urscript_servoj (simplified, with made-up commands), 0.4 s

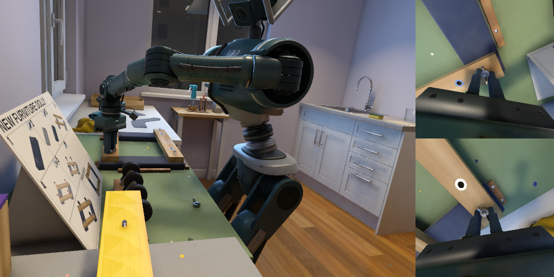R joints 70 71 -83 73 -93 78 -63, 452 -525 62, -2 0 -100, 90 -43 -2, 18. L joints 89 -16 -113 55 -77 70 29, 460 -136 63, 0 -1 -100, 64 77 -1, 18. Torso joints 385. Base. Camera 463 878 370, -33 -92 -23, -94 31 11
right: servoj([1.2135, 1.2305, -1.4411, 1.2674, -1.6260, 1.3579, -1.0915])
right: rq_move(214)
left: servoj([1.5489, -0.2825, -1.9782, 0.9599, -1.3439, 1.2256, 0.5106])
left: rq_move(214)
set_torso([0.385])
set_base([0.000, 0.000, 0.0000])

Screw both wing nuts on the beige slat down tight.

right: servoj([1.2061, 1.2246, -1.4267, 1.2622, -1.6291, 1.3460, -0.4860])
right: rq_move(221)
left: servoj([1.5325, -0.2753, -1.9543, 0.9495, -1.3808, 1.2508, -0.0737])
left: rq_move(221)
set_base([0.000, 0.000, 0.0003])
